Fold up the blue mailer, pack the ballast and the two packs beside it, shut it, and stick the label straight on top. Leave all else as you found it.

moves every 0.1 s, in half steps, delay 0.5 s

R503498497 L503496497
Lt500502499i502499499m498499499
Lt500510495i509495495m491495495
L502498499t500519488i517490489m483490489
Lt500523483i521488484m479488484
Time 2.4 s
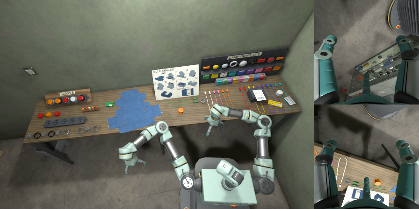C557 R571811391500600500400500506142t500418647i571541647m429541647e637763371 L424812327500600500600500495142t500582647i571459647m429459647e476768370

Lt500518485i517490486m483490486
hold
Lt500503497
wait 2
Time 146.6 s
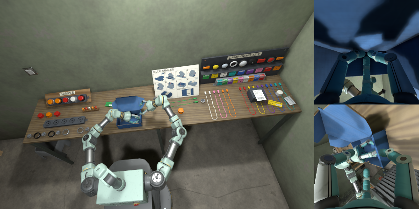C557 R435811442426566515538559428066t500459647i535521646m465520647e508800376 L418844434575566510460532586008t500512646i509493646m489493647e332810372

R474556567
R459556558
R444540539501508492500 Lt500507504
R433522518502516478500 Li519510503
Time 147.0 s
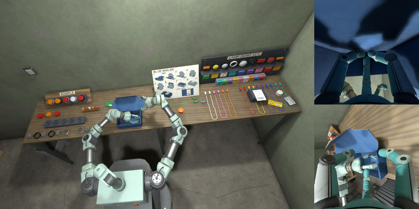C557 R437807452436567537543572446066t500459647i535521646m465520647e508798376 L418844434575566510460532586008t500512646i509493646m489493647e332810373

R440504505502522468500
R459496497503526462500 L501536494i519511503
R479492496503526462500
R489492496503526462500 Li520511503
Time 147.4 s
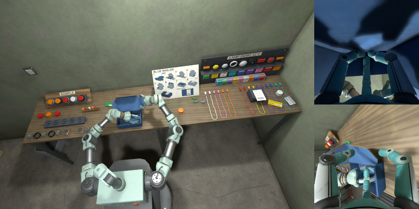C557 R431815462438567541545573448066t500459647i535521646m465520647e499800380 L418844434575566510460532586008t500512646i510493646m489493647e332810373

R491492495503526462500i499499500 Lt500508503
R491492495503526462500i498498500
R491492495503528462500
R491492495503526462500i498497500 Li521511502
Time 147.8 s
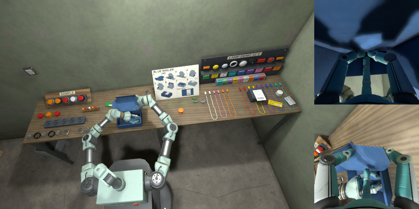C557 R424816462458577549551564443067t500459647i536522646m465520647e491794382 L418844434575566510460532586008t500512647i510493647m489493647e332810373

R488492494502526460500i498497500
R488492494502526460500i498497500e409444499
R488492494503528459500i498498500e400444493 Li522511503
R486492496503526459500t500499500i498498500e395450487
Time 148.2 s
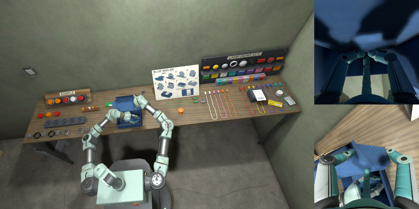C557 R423815462483582555554554436067t500459647i537522647m465520647e483785383 L418844434575566510460532586008t500512646i509494647m489493647e332810372

R483492495503526459500e379462484
R479494496503526462500e367478481
R471494495501526463500e348496471 Li523511503
R462494494502524465500
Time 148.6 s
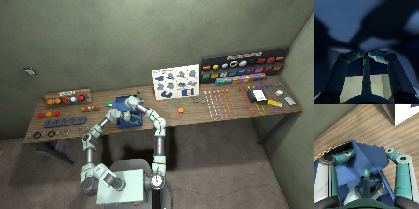C557 R422814461510582557555543428066t500460647i536520647m465520647e470776383 L418844434575566510460532586008t500512646i510493646m489493647e332810373

R450494492502518473500
R441494491502510486500i499499499
R440496489500500500500 Li524512503
R443498489499494508500
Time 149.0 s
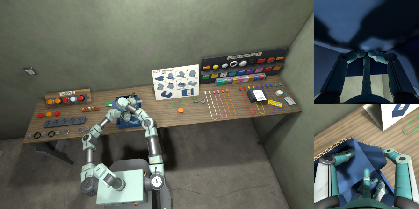C557 R420813460536576555552533421065t500460646i535520647m465520647e450770380 L418844434575566510460532586008t500512646i510494646m489493647e332810372

R460500491499492511500e465510482
hold
R499500498499496506500 Li525512503
R516498495498494507500i497498499
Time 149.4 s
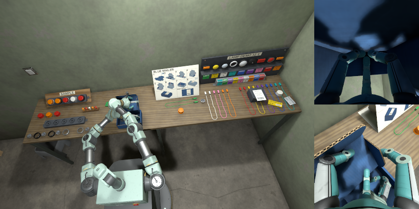C557 R411812459548571552549528417067t500459647i536521647m465520647e425777373 L418844434575566510460532586008t500512646i510494646m489493647e332810373

R529494492498492510500
R537492488497492512500i497499500 Li526512503
R537490488498492514500
R534490488500492513500
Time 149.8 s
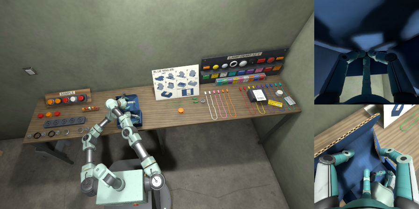C557 R405812459542573554550530419067t500459647i537520647m465520647e422777371 L418844434575566510460532586008t500512646i510494646m489493647e332810373

R532492489499492511500
R535490490498490514500i498500500 Li527512503
R547476482496484524500i498501500e621484513
R563462473496476537500i499501500
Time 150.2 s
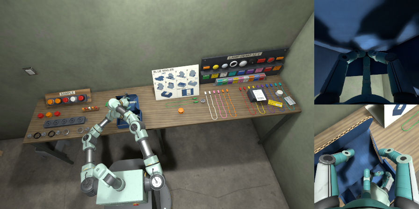C557 R410811457536576555552532421066t500459647i535519646m465520647e440768377 L418844434575566510460532586008t500512646i510494646m489493647e332810372

R572458462497472544500
R573462457495470548500i501500500 Li528512503
R566478455486472547500i502500500 Lt500507504
R562492456478474546500
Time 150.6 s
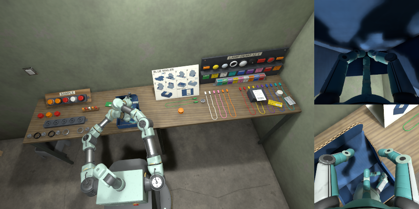C557 R415809455526578556554536424065t500459647i534520646m465520647e455764379 L418844434575565510460532586008t500512646i510494646m489493647e332810373

R559502455471474544500
R559506452470476542500 Lt500507503i528511503
R556508452468476543500 Li529511503
R552510453469478541500
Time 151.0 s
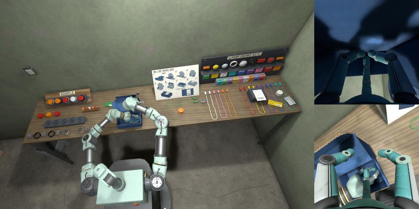C557 R425803449496583555555548432065t500459647i534520646m465520647e486765379 L418844434575566510460532586008t500512646i510494646m489493647e332810372

R536508466478484530500
hold
hold
Li530511503
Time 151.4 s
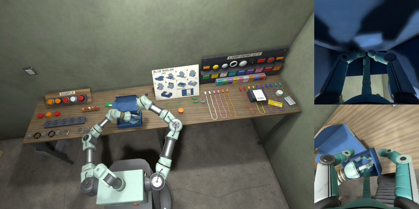C557 R434804440468587539552550431066t500459647i535520646m465521647e505773375 L419844434575566510460532586008t500512647i510494646m489493647e332810372

hold
hold
hold
hold
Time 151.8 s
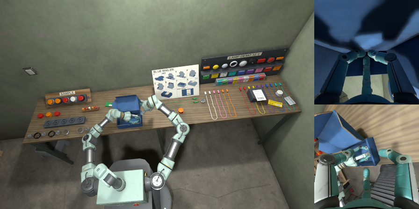C557 R439805436455585528551550430066t500459647i535520646m465521647e512778373 L419844434575566510460532586008t500512647i510494646m489493647e332810372

Li531510503
Lt500507502
R500502500
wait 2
Lt500506503i532510504
Lt500500501i508504502m503502499
R501500502494510499500t500496500i504502500m497502500 L497520497497500515500t500501501i508501503
R504502499486532496500 L499490496494498538500t500503501i507501502m500500499
R506504495479552496500t500493500i506504500m494503500 L492450493494496556500t500508502i508498502m494497501
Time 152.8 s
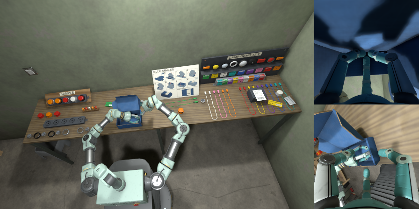C557 R439805436455585528551550430066t500459647i535520646m465521647e512778372 L419844434575566510460532586009t500513646i510495646m489493647e332810373

R507506489475562494500m495503500 L482410491494496566500t500509502i508497501m493496501
R507504487475566494500t500493500i506504500m493504500 L466378486496496562500
R509502485474566493500i505503500 L447368476497496557500
R510504490474568493500t500494500i507504500m494504500 L448386454494490551500t500505500i504497500m495497500
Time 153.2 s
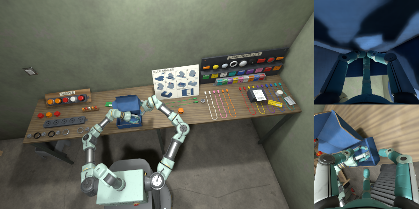C557 R439805436457586528547548426071t500456647i538521646m463522647e512778373 L419844434570571509458530586004t500510645i508494645m491495646e334807374

R509506492474568493500t500495500m495503500 L467414427491482543500t500504500
R508508494474568493500t500494500i506503500m494503500 L492442401487472538500t500507500i506496500m493496500
R509508492474568493500 L507456387485466535500
R509506492475566494500t500497500 L512460380485464535500t500507500i506496500m494496500
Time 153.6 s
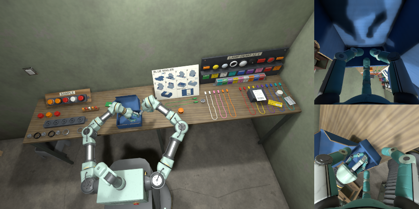C557 R441807435470591528517535408086t500449647i544525646m456525647e509774373 L413829433541591508448517584020t500518647i516491646m485491647e342782376

R509506492475566494500 L513460379485464535500
R508506491475566494500 L511466402488470530500t500507500i506497500m494497500
R509506492474568493500 L507478438492480519500
R509508492474568493500 L500490472t500507500i507497500m494497500
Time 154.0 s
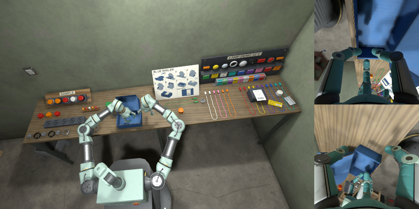C557 R443808434484596523481520404100t500442647i550529647m450529647e503770375 L409817419518598506434508575034t500525647i521488646m478488647e343765372

R508508494472566494500 Li505497500m495497500
R506506495478554495500
R503502495488534497500
hold
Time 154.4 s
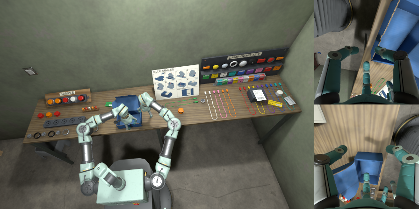C557 R445810433494599513446507416102t500441647i551529647m449529647e497767376 L411812402500600501421500562048t500533647i527484646m473484647e348756369

hold
L500498497
R499498498500500500500
R499498498
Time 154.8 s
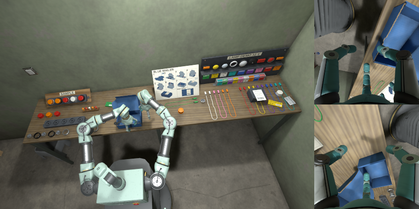C557 R447811432499600500422499437102t500441647i551529647m449529647e491766378 L411812402499600500420499561058t500537647i532482646m468482647e349755369

hold
hold
hold
R499496496
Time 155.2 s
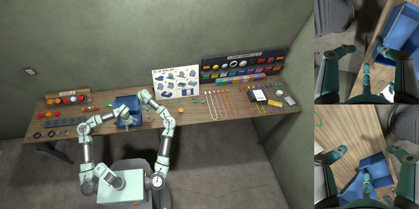C557 R447811432499600500421499439102t500441647i551529647m449529647e491766378 L411812401499600500421500561059t500537647i532481646m468481647e349755369

R499494493 L499496496
hold
hold
L497498497
L497498497
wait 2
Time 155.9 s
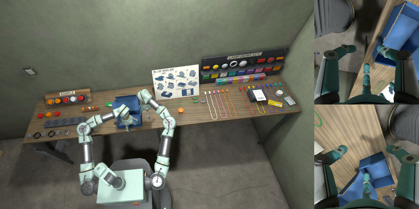C557 R447811431499600500421499439102t500441647i551529647m449529647e492766378 L411812401499600500421500561059t500537647i532481646m468481647e349755369

B501498499
B503495498
B505490496
B508485494
L504500499500500500500 B511480491
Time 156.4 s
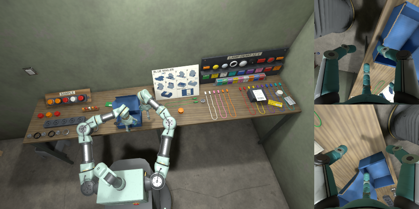C557 R447811431499600500421499439102t500441647i551529647m449529647e492766378 L411812401499600500421500561059t500537647i532481646m468481647e349755369

B514475489
B516470487
B518466486
B520462484
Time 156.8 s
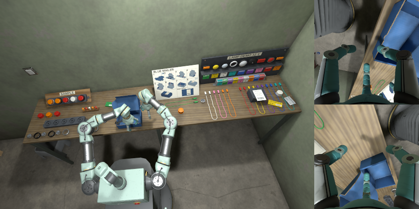C557 R451811433500600500420500440102t500441647i551529647m449529647e496766379 L415812403500600500421500562059t500537647i532481646m468481647e353755372

B522458483
B524454481
B526451479
B527447477
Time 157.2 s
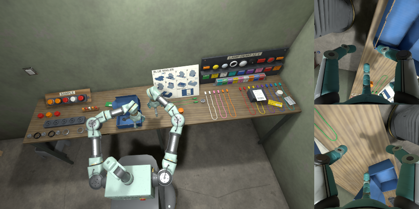C557 R469811439499600500418500443102t500441647i551529647m449529647e511766383 L431812410500600500423500564059t500537647i532481646m468481647e368755381

B529444476
B531441475
B532439474
B533437474
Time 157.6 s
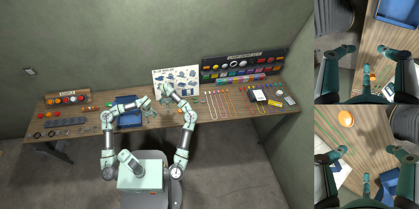C557 R496811446499600500415500447102t500441647i551529647m449529647e535766389 L457812420500600500427500568059t500537647i532481646m468481647e392755395

B533435473
B534433472
B535432471
B536431471
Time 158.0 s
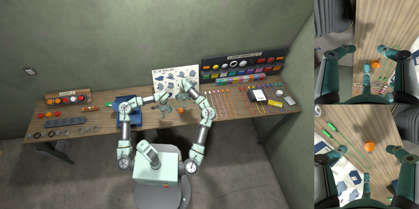C557 R531811454499600500411499454102t500441647i551529647m449529647e566766394 L491812431500600500432500574059t500537647i532481646m468481647e424755410

B535431471
B535431471
B535432471
B535432472
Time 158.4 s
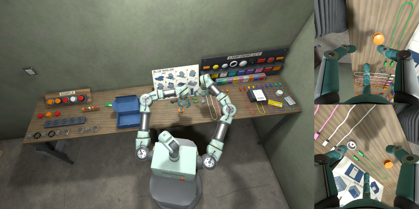C557 R572811459499600500408499461102t500441647i551529647m449529647e602766396 L530812439500600500438500579059t500537647i532481646m468481647e461755424

B534433472
B534435473
B533437473
B532439474
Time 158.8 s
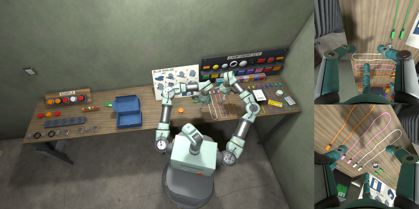C557 R615811462499600500405499469102t500441647i551529647m449529647e639766396 L571812445499600500445500584059t500537647i532481646m468481647e502755436

B530441475
B529444477
B528447478
B526450479
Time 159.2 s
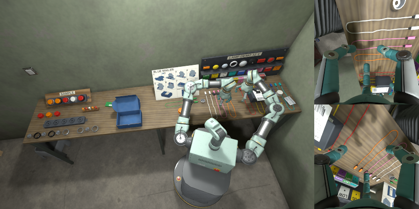C557 R656811460499600500403499477102t500441647i551529647m449529647e675766393 L611812448499600500452500588059t500537647i532481646m468481647e541755444

B524454480
B522458482
B520462484
B518466486
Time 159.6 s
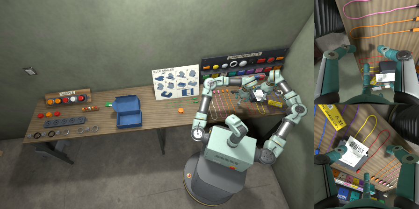C557 R691811457499600500401499483102t500441647i551529647m449529647e705766388 L645812447499600500458500591059t500537647i532481646m468481647e575755448

B516471488
B513476490
B510480492
B508485494
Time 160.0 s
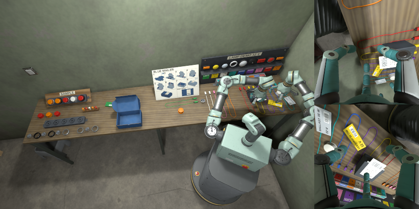C557 R718811452499600500401499489102t500441647i551529647m449529647e728766383 L671812445499600500463500593059t500537647i532481646m468481647e601755450

B506490496
B503495497
hold
hold
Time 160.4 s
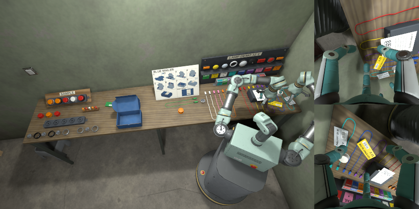C557 R733811449499600500400499492102t500441647i551529647m449529647e741766380 L687812443499600500466500594059t500537647i532481646m468481647e616755450

hold
hold
hold
R520518522500490500500t500496500i504502500m496502500 Lt500504500i504498500m497498500
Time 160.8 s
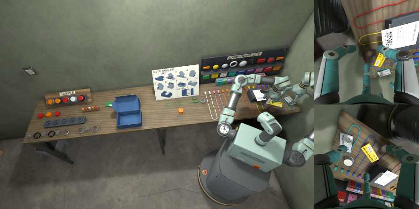C557 R738811448499600500400499493102t500441647i551529647m449529647e745766379 L691812443499600500467500594059t500537647i532481646m468481647e621755450

R539538546500482500500t500497500i503502500m497502500
R551556557499474498500t500493500i506504500m494504500 Lt500507500i506496500m494496500
R546562551500474497500t500498500i502501500m498502500 Lt500503500i503498500m497498500
R532564536500478497500t500493500i507504500m493504500 Lt500507500i506496500m493496500
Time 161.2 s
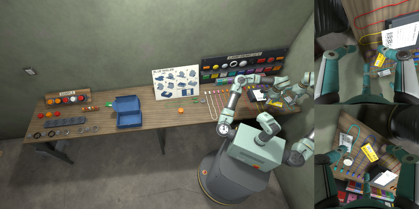C557 R737811448499600500400499493102t500441647i551529647m449529647e745766379 L691812443499600500467500594059t500537647i532481646m468481647e621755450

R518566522502484499500t500498500i502501500m498501500 Lt500503500i503498500m496498500
R508568514t500494500i505503500m495503500 Lt500508500i507496500m492496500
R503566507 Li506497500
R501548504t500497500
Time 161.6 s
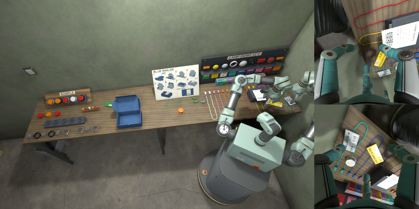C557 R744819456499600500402499481113t500435647i556532647m444532647e740770386 L691812443499600500467500594070t500543647i537478646m463478647e621755450

hold
hold
hold
hold
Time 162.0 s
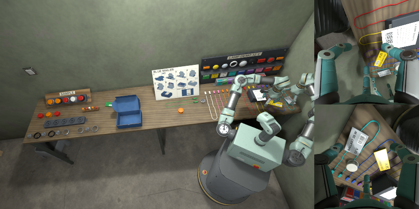C557 R747830459500600500403500474125t500429647i561535647m439535647e738778389 L691812443499600500467500594085t500551647i543475646m456475647e621755450

R500518497 Lt500504500i503498500m497498500
R504540499500498500500
R506552498
R503548497
R500536497
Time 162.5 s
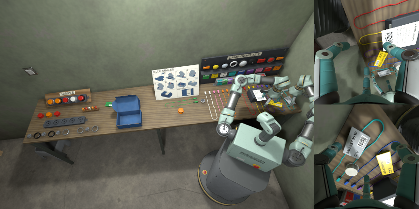C557 R747834460500600500403500474126t500429647i561535647m439536647e739780389 L691812443499600500467500594089t500552647i546474646m454474647e621755450

R497528497
R497516497
hold
hold
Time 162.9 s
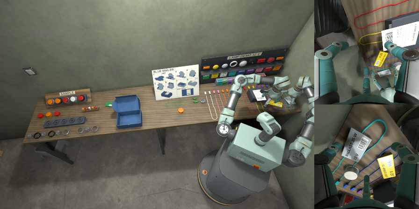C557 R748840460500600500404500473126t500429647i561535647m439536647e739784390 L691812443499600500467500594096t500556647i548472646m452472647e621755450

Rt500504500i497498500m502498500
Ri497498501m503498501
Rt500508501i492495502m508495502
Rt500511501i486492502m514492502
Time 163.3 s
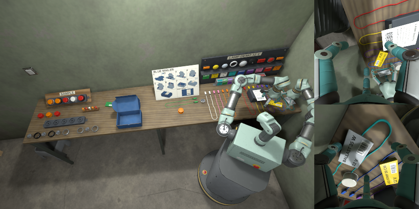C557 R749845460500600500404500473126t500429647i561535647m439536647e740786389 L691812443499600500467500594096t500556647i548472646m452472647e621755450

Rt500511501i486492501m514492501
Rt500509500i488493500m511494500
Rt500492499i510506498m490506498
Rt500493499i510506498m490506498
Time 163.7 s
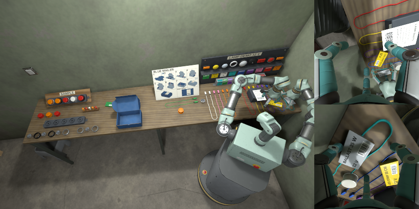C557 R749845460500600500404500473118t500433647i558533648m442533648e740786389 L691812443499600500467500594096t500556647i548472646m452472647e621755450

Ri511507497m490506497
Rt500504500i499499499m500500499
R502496499t500510500i490494500m508495500
R504496499t500507499i495497500m505497500
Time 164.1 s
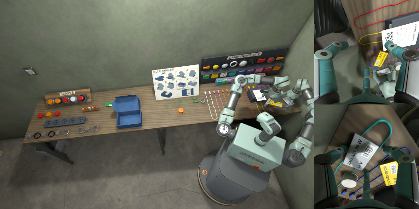C557 R749845460500600500404500473096t500442648i547527648m453527649e740786390 L691812443499600500467500594096t500556647i548472646m452472647e621755450

R506496501t500503500i496498500m504498500
R504498499t500502500i496498500m504498500
R506498498t500499500
R506498498t500508500i496497500m504498500
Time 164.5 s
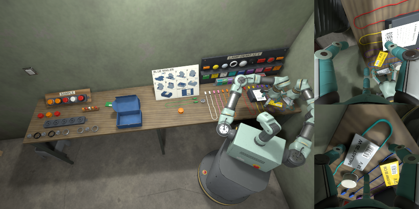C557 R749845460500600500404500473106t500440647i553530647m447531647e740786390 L691812443499600500467500594096t500556647i548472646m452472647e621755450

R507498499t500503500i496497500m504498500
R507496499t500510500i496498500m504498500
R507496499t500504500i495498500m504497500
Rt500504500i496498500m504497500
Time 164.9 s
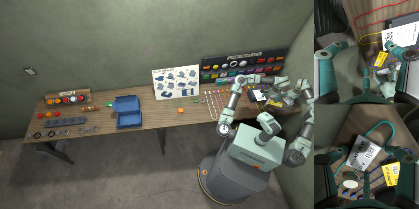C557 R750845461500600500404500473094t500444647i547527647m452528647e739787390 L691812443499600500467500594096t500556647i548472646m452472647e621755450

Rt500503500i496497500m504497500
Rt500501500i500499500m501500500
R497498497t500504499i495497499m505497499
Rt500508498i490494498m510494498
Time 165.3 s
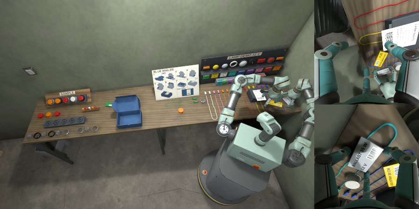C557 R752845461500600500404500473083t500453647i543525647m456526647e738787391 L691812443499600500467500594096t500556647i548472646m452472647e621755450

Rt500512498i485492497m515491497
Ri489493498m513491498
Rt500515498i492493499m512488498
Ri496494499
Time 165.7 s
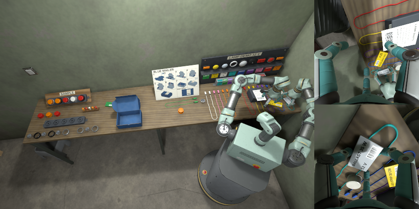C557 R752845461500600500404500473077t500454647i540523646m459524647e737787392 L691812443499600500467500594096t500556647i548472646m452472647e621755450

Rm509486497
Rt500514497i490490497m507493498
hold
Ri489488497m507497498
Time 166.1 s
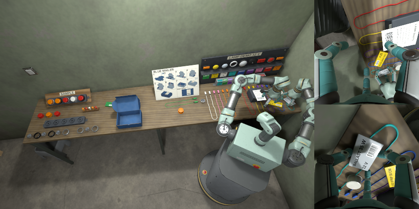C557 R752845461500600500404500473066t500456646i531520645m465524646e737787392 L691812443499600500467500594096t500556647i548472646m452472647e621755450

hold
Rt500512497i490487496
hold
R496488495i490486496 Lt500498500i498501500m502501500
R495472497 Lt500494500i493504500m507504500
